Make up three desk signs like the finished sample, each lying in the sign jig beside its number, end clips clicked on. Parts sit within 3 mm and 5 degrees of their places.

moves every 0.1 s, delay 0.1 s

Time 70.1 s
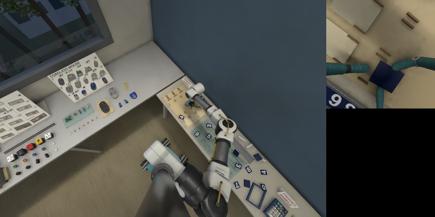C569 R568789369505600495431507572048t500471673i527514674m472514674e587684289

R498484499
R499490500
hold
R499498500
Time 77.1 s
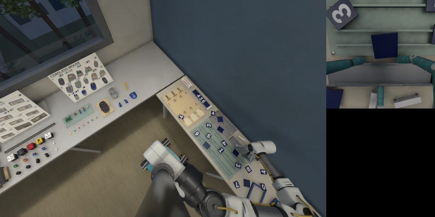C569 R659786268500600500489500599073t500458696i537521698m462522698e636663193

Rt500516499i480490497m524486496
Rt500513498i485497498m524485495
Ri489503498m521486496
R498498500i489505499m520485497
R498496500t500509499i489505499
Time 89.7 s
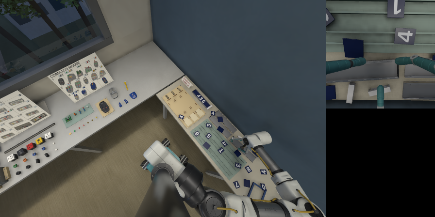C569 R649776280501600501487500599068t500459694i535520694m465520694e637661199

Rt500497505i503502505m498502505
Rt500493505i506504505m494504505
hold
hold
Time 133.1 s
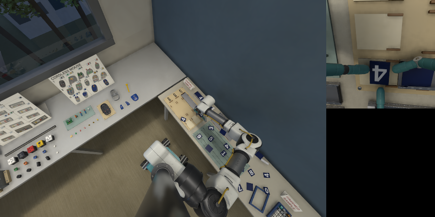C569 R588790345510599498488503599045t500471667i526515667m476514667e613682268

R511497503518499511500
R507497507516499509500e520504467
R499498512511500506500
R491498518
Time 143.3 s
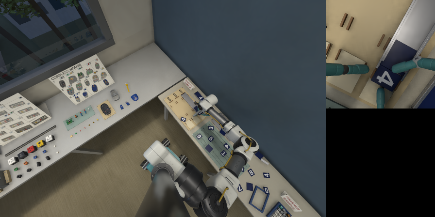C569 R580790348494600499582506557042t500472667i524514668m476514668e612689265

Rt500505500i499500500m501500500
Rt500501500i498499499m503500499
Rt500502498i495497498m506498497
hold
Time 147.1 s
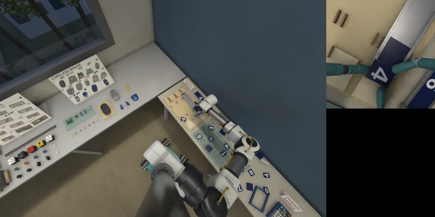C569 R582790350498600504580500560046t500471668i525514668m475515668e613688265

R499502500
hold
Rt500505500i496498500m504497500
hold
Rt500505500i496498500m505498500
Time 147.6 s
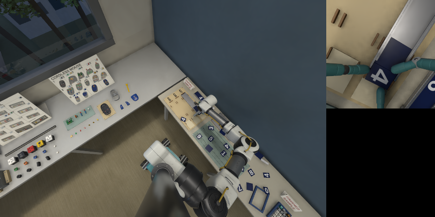C569 R582791351497600504580500560041t500472667i523513668m477513668e613689265

Rt500505500i499500500m501500500
Rt500501500i499499499m501500499
Rt500504498i496498497m504498497
Ri496497498
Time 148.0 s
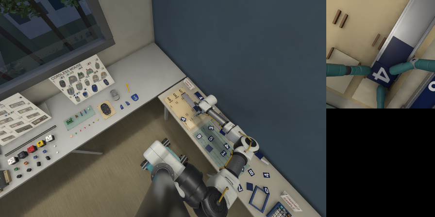C569 R582791351497600504580500560035t500474667i520511666m480512667e613689265

Rt500505498i496498499m504498499
hold
Rt500505499i498499500m502499500
Rm501499500
Rt500505499
hold
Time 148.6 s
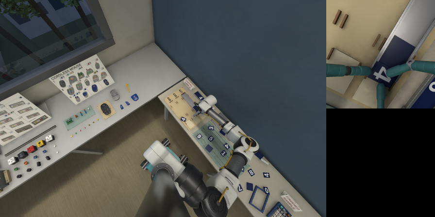C569 R582791351497600504580500560027t500476667i515509665m485509665e613689265

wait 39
R502499502
R502498502
R502496501
R502492501
R502487501
R502481501
R499482500t500504499i498499500m502499500
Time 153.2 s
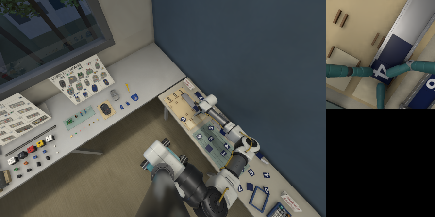C569 R583788351498600504580499560024t500480666i515509665m485509665e613688265

R498487500
Rt500498502i502501502m499501502
Rt500498502i504502502m497502502
hold
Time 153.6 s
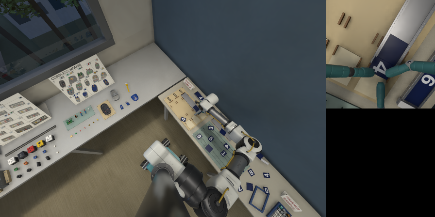C569 R583785351498600504580499560023t500480667i515509666m485509666e614686264

hold
hold
Rt500497500i503502500m497502500
Rt500491500i508504500m492504500
Rt500491500i507504500m492504500
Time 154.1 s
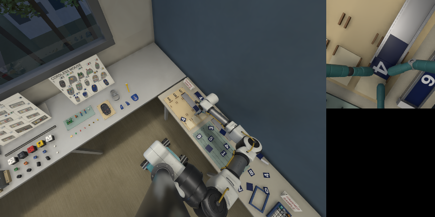C569 R583785351498600504580499560031t500478667i519511667m481511667e614686264

hold
hold
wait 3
R498483500497500498500
R498469500495500497500e500480510
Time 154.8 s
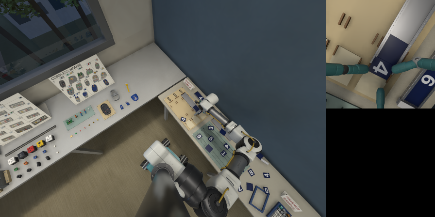C569 R583785351498600504580499560046t500470667i525514667m475514667e614686265

R498468501
hold
hold
hold
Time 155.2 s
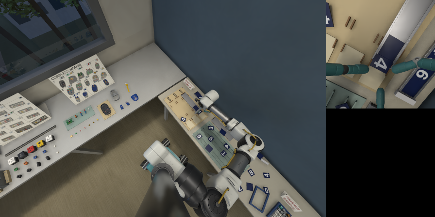C569 R583777350500600500580500560046t500470667i525514667m475514667e615681267

hold
hold
Rt500497504i503502504m498502504
Rt500483518i514508518m486508518
Rt500459529i535520529m465520529
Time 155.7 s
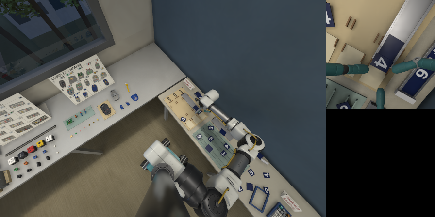C569 R583776350500600500580500560048t500469669i526515668m474515668e614681267

Rt500447524i541524525m459524525
Rt500459511i533519512m467519512
Rt500481502i521512502m479512502
Rt500493499
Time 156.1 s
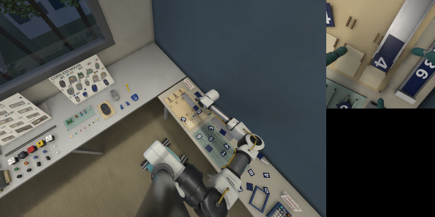C569 R583777350500600500580500560159t500410700i573542700m427542700e614681267

hold
hold
Rt500506500i495497500m505497500
Rt500512501i490494500m510494500
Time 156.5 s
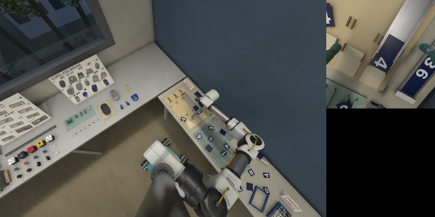C569 R583777350500600500580500560175t500404699i583548700m417548700e614681267

Rt500513501i490494500m510494500
Rt500512500i491495500m509495500
R499499500501500500500t500511500i490495500m510495500
Rt500511500i491495500m509495500
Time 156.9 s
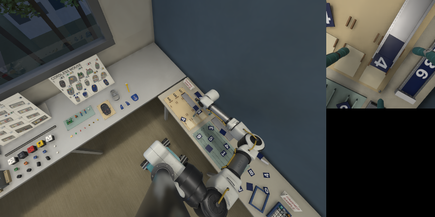C569 R583777350500600500580500560145t500422700i569540700m431540700e614681267

R499499500501500501500t500511500i491494500m509494500
R498499500t500511500i491494500m509494500
Rt500511500i490495500m510494500
Rt500511500i490495500m510495500
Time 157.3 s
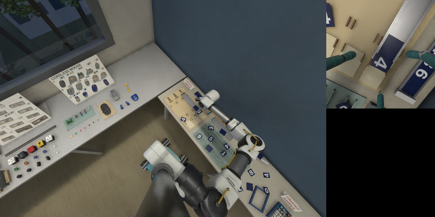C569 R583777350499600501580500560112t500439700i555531700m445531700e615681266

R498499500501500500500t500511500i490494500m510495500
Rt500511500i490494500m510494500
Rt500512500i490494500m510494500
Rt500512500i490494500m510494500
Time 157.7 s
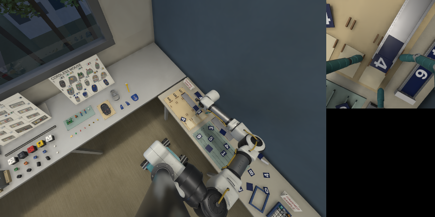C569 R582777351499600502580500560081t500454700i541524700m459524700e615681266

R499500500501500501500t500512500i490494500m510494500
Rt500513500i489494500m511494500
Rt500513500i489494500m511494500
Rt500513500i489494500m511494500
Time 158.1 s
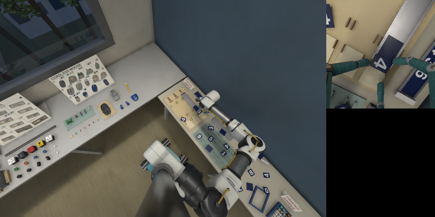C569 R582777351498600502580500560053t500470700i530517700m470517700e615681266

Rt500513500i489493500m511493500
Rt500506500i489493500m511493500
R499499500501500501500t500505500i495497500m505497500
Rt500502499
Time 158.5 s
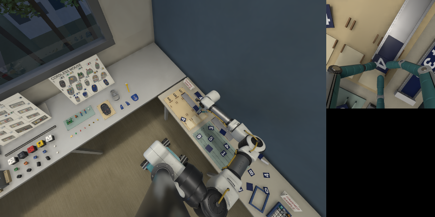C569 R582777351498600502580500560022t500483700i515509700m485509700e615682265

Rt500507498i494497498m506497498
Rt500501500i497499500m503499500
hold
hold
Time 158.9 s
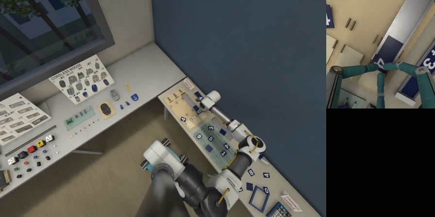C569 R582777351497600503580500560014t500487699i512507699m488507699e616682265

R499499499501500500500t500499500
hold
R499499499501500501500
hold
hold
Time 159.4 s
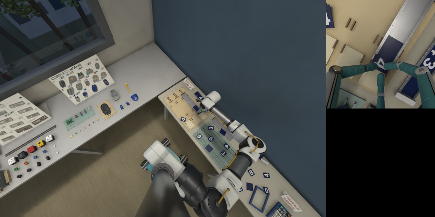C569 R582777351497600504580500560016t500486699i512508700m488508700e616682264

hold
R498500500501500500500
hold
hold
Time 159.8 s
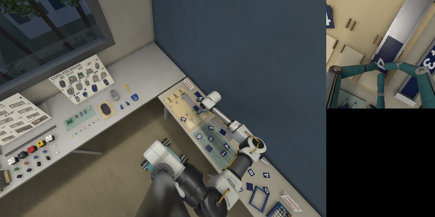C569 R582777351496600505580500560016t500486699i512508700m488508700e617682264

R499499500
R499499500501500501500
hold
hold
hold
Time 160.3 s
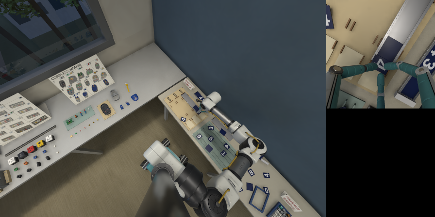C569 R582777351495600506580500560016t500486699i512508700m488508700e617682263

hold
hold
R499499500501500501500
hold
hold
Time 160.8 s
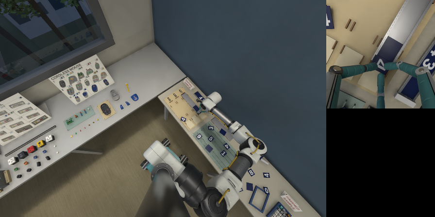C569 R582777351494600506580501560016t500486699i512508700m488508700e617683263

hold
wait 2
R499500500501501500500
hold
R498500499501500501500
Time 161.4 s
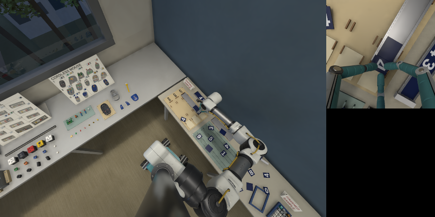C569 R582777351494600507580501560016t500486699i512508700m488508700e618683262

R498499499
hold
R499499500
hold
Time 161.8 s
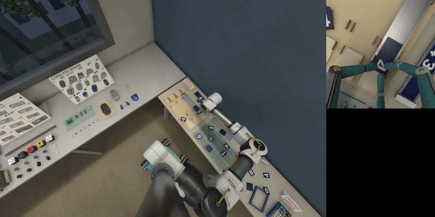C569 R582777351493599508580501560016t500486699i512508700m488508700e618683261

R499499500501501500500
hold
R498499500501500501500
hold
R499500500
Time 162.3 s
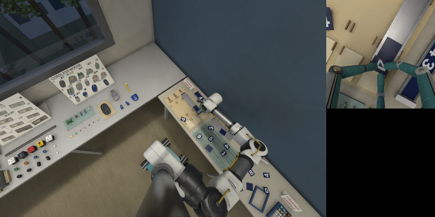C569 R582777351492599509580501560016t500486699i512508700m488508700e618683261

hold
hold
hold
R495487498499500499500
R490474495497500497500
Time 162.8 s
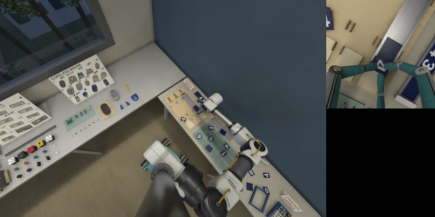C569 R582777351492599509580501560016t500486699i512508700m488508700e618683260

R485457492495500495500
R481450490493500493500e500469514
R482452491493500494500
R485461492494500495500
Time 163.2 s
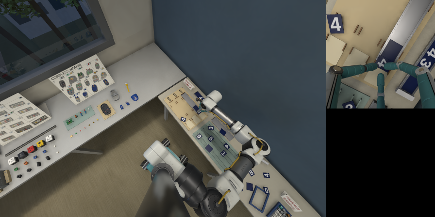C569 R578765348497600504580500560016t500486699i512508700m488508700e619675264

R491475494
hold
hold
R498498500
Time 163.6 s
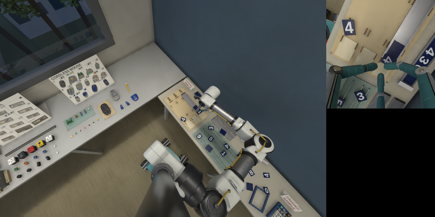C569 R576757346500600500580500560016t500486699i512508700m488508700e619672266

hold
hold
Rt500496501i504502501m496502501
Rt500477505i521511505m479511505
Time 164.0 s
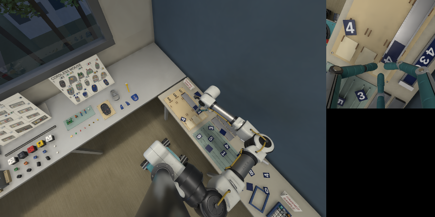C569 R576757346500600500580500560016t500486700i512508700m487508700e618672266

Rt500458506i536520505m464520505
Rt500440501i553531500m447531500
Rt500452497i547527495m458525497
Rt500468494i531518494m469518494
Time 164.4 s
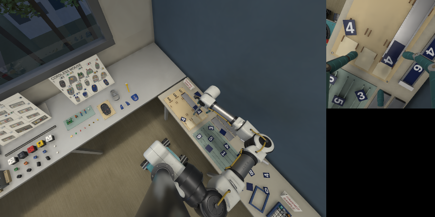C569 R576757346500600500580500560133t500426705i563536705m438536705e618672266

Rt500485496
hold
hold
R499500500t500505500i496498500m504498500
R499502501t500511500i491495500m509495500
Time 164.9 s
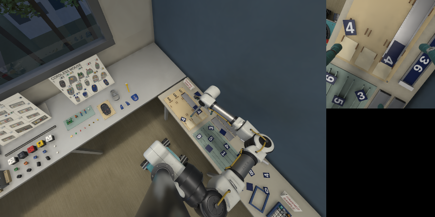C569 R576757346500600500580500560175t500404700i583548700m417548700e618672266

R500504501t500511500i490495500m509494500
R500505501t500511499i491495499m509495499
R500506501501500500500t500511500i491495500m509495500
R500506501t500511500i491494500m510495500
